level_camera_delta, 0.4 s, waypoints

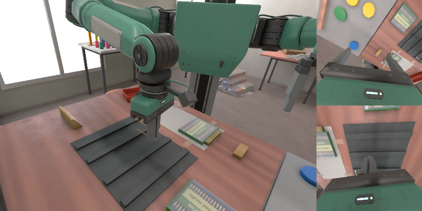R 2 280 345, 1 100 2, -58 2 -82, 4. L 310 138 257, 0 100 0, -94 0 35, 110. Camera 351, 3 49 87, 100 -6 0

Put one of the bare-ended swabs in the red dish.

R462493660505478498502 L500500500500500500500
